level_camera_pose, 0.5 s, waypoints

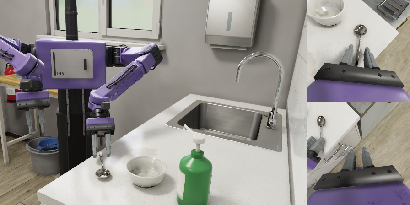R -354 330 730, 23 89 -40, -88 1 -47, 23. L -152 406 742, 18 64 -75, -97 0 -23, 34. Camera 1348, 2 29 96, 100 -5 0
R411583432523589460412501453023 L462601436518564425403500477034

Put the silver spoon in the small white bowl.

R412582432 L462604436518564425403500477027
